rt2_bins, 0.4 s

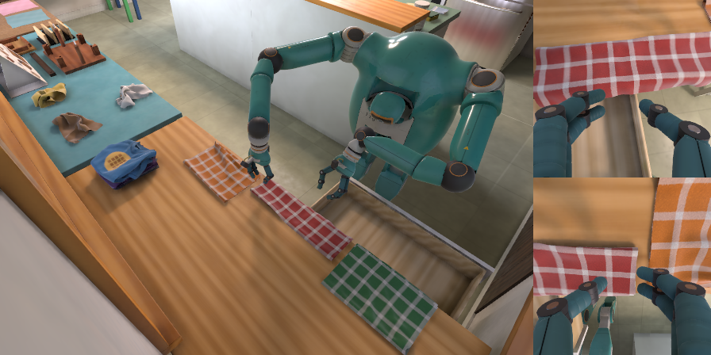R 537 -260 865, 1 1 -100, -4 -100 -1, 37, tips 0 -27 146, 12 26 147, -12 27 147. L 431 -31 864, 57 -15 -81, -27 -96 -1, 42, tips 0 30 146, 12 -29 146, -12 -29 147. Base. Camera 1135 284 1761, -51 -43 -74, -65 76 0

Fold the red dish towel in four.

0 132 126 128 126 128 167 180 128 128 128 128 128 128 128 128 128 122 110 124 152 110 82 167 128 129 128 128 128 128 128 128 128 128 128 128
